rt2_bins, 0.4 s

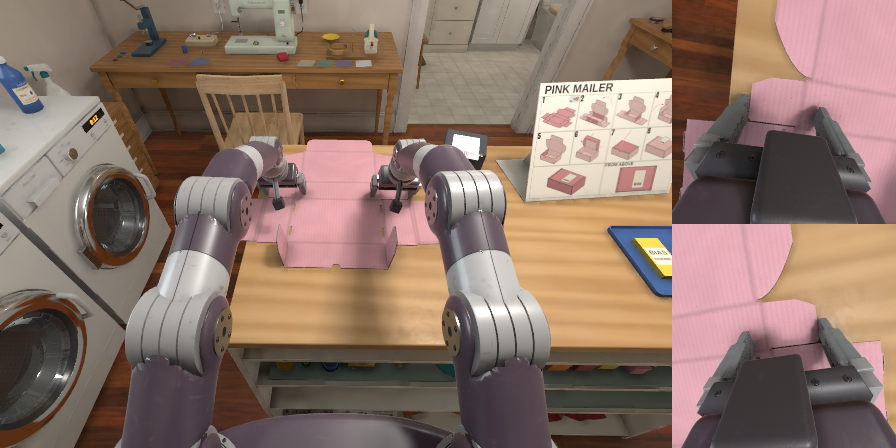R 705 -154 879, 48 2 -88, -1 -100 -3, 94. L 715 142 879, 48 -4 -88, -4 -100 3, 94. Base. Head 0 47. Camera 21 0 1482, 68 0 -73, 0 -100 0

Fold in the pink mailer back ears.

0 129 129 132 128 128 128 0 129 131 133 128 128 128 0 128 128 128 128 128
